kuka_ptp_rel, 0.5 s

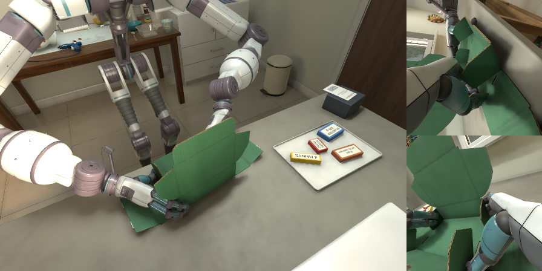R joints 60 60 -64 100 124 -10 -5, 688 -172 797, 2 83 -56, 99 5 11, 119, tips 19 -41 134, 29 160 130, 5 153 139. L joints 69 43 -67 112 32 -38 -31, 720 32 821, 73 3 -68, -4 100 0, 0, tips 21 -47 152, 30 -64 154, 6 -67 154. Torso joints 455. Base. Camera 1101 -299 1420, -61 39 -69, 58 82 -5

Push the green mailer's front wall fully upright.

R: PTP_REL {A1 4.14, A2 1.07, A3 -5.16, A4 1.00, A5 -1.04, A6 2.98, A7 4.26}
R: SET_thumb({thumb_x 0.5, thumb_y 6.8, thumb_z 3.6})
R: SET_middle({middle_x 0.0, middle_y 0.9, middle_z -0.7})
L: PTP_REL {A1 0.00, A2 -0.03, A3 0.01, A4 0.02, A5 -0.04, A6 -0.06, A7 0.02}
